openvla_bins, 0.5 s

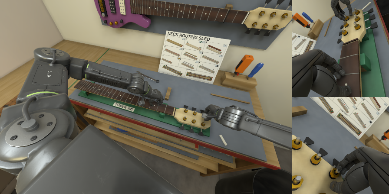R 315 103 607, -6 59 81, 33 -75 57, 23, tips 13 23 105, 17 58 106, 3 60 106, -10 57 102, -23 58 92. L 55 41 644, 1 61 79, -97 19 -14, 23, tips 13 -21 105, 17 -55 106, 4 -57 106, -11 -56 102, -23 -58 92. Base. Head 33 52. Camera 617, 0 -61 -79

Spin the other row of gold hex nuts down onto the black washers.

106 111 141 127 128 130 62 127 127 128 128 128 128 128 136 132 128 128 128 128 128 128 129 128 128 128 128 128 103 127 127 128 128 127 128 128 129 128 128 128 128 128 128 128 128 128 128 128 128
